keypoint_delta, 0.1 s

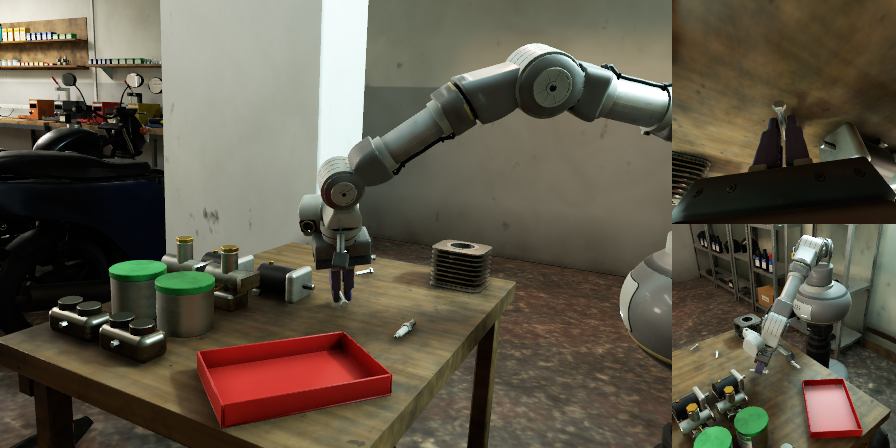R 22 321 960, 5 94 35, -98 11 -15, 11. Camera 356, 1 20 98, 100 -4 0

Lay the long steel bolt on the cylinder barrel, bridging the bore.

R505473503489502499511500502
